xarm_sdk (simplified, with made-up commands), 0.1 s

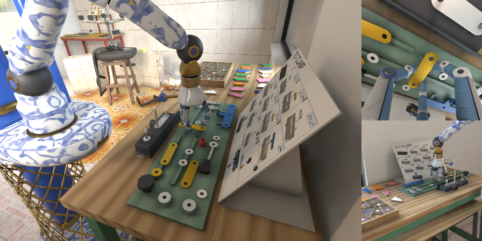R 524 161 891, 0 0 -100, 5 100 0, 40, tips 0 -19 146, 26 19 146, -27 19 145. Base. Camera 704 -356 1246, -34 79 -52, 93 36 -6
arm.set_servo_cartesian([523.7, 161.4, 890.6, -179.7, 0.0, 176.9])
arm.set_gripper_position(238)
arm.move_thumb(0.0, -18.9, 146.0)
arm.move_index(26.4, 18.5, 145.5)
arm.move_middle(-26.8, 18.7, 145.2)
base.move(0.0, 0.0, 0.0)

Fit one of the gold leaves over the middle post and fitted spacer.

arm.set_servo_cartesian([519.5, 148.4, 922.9, -179.7, 0.0, 160.2])
arm.set_gripper_position(144)
arm.move_thumb(0.0, -10.5, 142.9)
arm.move_index(23.2, 11.6, 144.1)
arm.move_middle(-24.5, 12.6, 144.3)
base.move(0.1, -0.1, 0.0)
